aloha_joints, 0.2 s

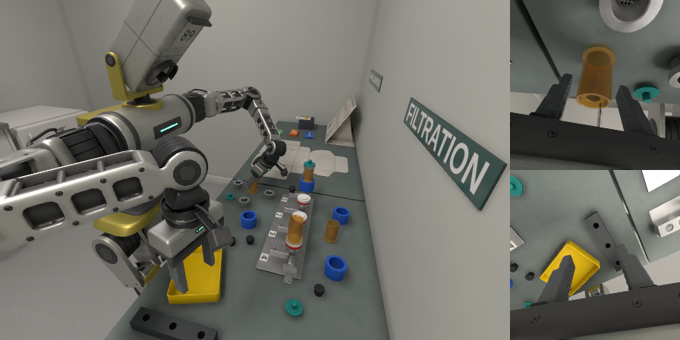R joints 112 72 -102 123 -79 94 66, 350 -289 244, 0 0 -100, -25 -97 0, 55. L joints 91 69 -123 115 -87 86 31, 247 340 58, -49 12 -87, -24 -97 0, 57. Torso joints 416. Base. Camera 534 -532 594, -27 84 -46, 95 31 1
[1.593, 1.203, -2.149, 2.016, -1.525, 1.508, 0.545, 0.52, 1.959, 1.259, -1.777, 2.151, -1.385, 1.642, 1.144, 0.50, 0.416, 0.000, 0.000, 0.000]

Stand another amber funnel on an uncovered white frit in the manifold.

[1.592, 1.203, -2.149, 2.015, -1.525, 1.509, 0.544, 0.30, 1.959, 1.258, -1.777, 2.151, -1.385, 1.642, 1.144, 0.50, 0.416, 0.000, 0.000, 0.000]
